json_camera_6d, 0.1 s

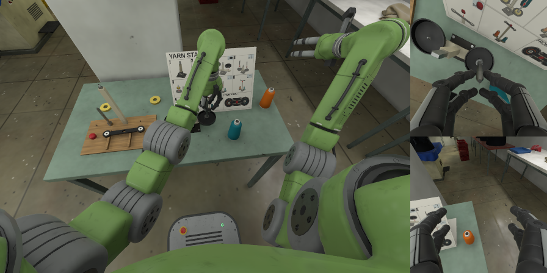R 394 -317 571, 7 -43 90, 100 8 -4, 116, tips 18 -66 147, 18 66 147, -18 66 146, -18 -66 147. L 17 -131 675, -1 53 84, 85 -44 29, 14, tips 19 15 147, 18 -15 147, -18 -9 145, -18 9 145. Base. Camera 664, 0 -53 -85
{"right": {"position": [0.394, -0.317, 0.571], "rotation": [0.051, -0.898, -0.438, 0.996, 0.077, -0.042], "gripper": 0.116, "thumb": [0.018, -0.066, 0.147], "index": [0.018, 0.066, 0.147], "middle": [-0.018, 0.066, 0.146], "ring": [-0.018, -0.066, 0.147]}, "left": {"position": [0.017, -0.131, 0.675], "rotation": [-0.528, -0.719, 0.452, 0.849, -0.444, 0.286], "gripper": 0.014, "thumb": [0.019, 0.015, 0.147], "index": [0.018, -0.015, 0.147], "middle": [-0.018, -0.009, 0.145], "ring": [-0.018, 0.009, 0.145]}, "base": [0.000, 0.000, 0.000]}

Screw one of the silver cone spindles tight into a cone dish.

{"right": {"position": [0.394, -0.317, 0.571], "rotation": [0.049, -0.898, -0.438, 0.996, 0.076, -0.043], "gripper": 0.117, "thumb": [0.018, -0.066, 0.147], "index": [0.018, 0.066, 0.147], "middle": [-0.018, 0.065, 0.147], "ring": [-0.018, -0.065, 0.147]}, "left": {"position": [0.022, -0.137, 0.678], "rotation": [-0.852, -0.445, 0.275, 0.523, -0.719, 0.457], "gripper": 0.021, "thumb": [0.019, 0.019, 0.146], "index": [0.018, -0.018, 0.146], "middle": [-0.018, -0.017, 0.146], "ring": [-0.018, 0.017, 0.146]}, "base": [0.000, 0.000, 0.000]}
